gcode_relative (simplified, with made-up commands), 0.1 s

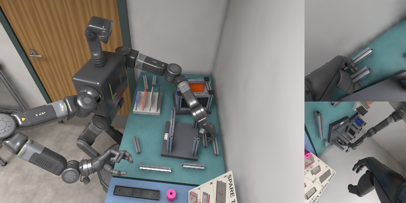R 300 -400 1130, 100 -4 0, 4 100 -1, 43, tips 15 17 124, 24 75 125, 6 76 125, -10 40 66, -22 39 59. L 602 18 885, -18 -5 -98, -95 -24 19, 33, tips 15 -23 124, 24 -71 125, 6 -71 126, -10 -40 66, -22 -39 59. Base. Camera 550 -736 1904, -25 67 -70, 95 32 -3

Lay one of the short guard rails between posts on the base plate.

T1 G91 G1 X0.0 Y0.0 Z0.0 A0.0 B0.0 C0.0 S43.5
T2 G91 G1 X0.1 Y-0.3 Z-3.2 A0.0 B0.0 C0.0 S33.2
